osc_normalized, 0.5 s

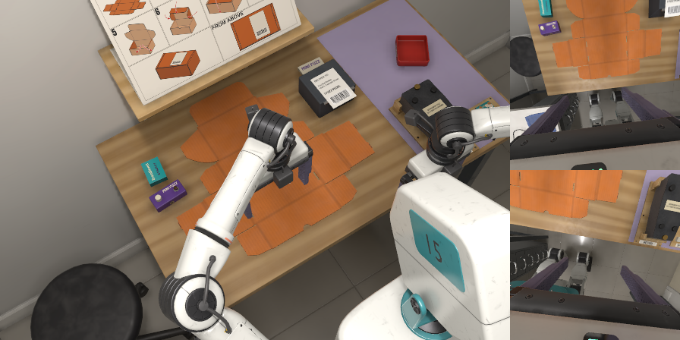R 296 -223 205, 1 0 -100, 0 -100 0, 128. L 431 81 293, 1 0 -100, 0 -100 0, 128. Base. Camera 6 313 1341, 42 -19 -89, -53 -85 -7

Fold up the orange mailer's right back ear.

[0.000, 0.000, 0.000, 0.000, 0.000, 0.000, -1.00, 0.000, 0.000, 0.000, 0.000, 0.000, 0.000, -1.00, 0.276, -0.004, -0.039]
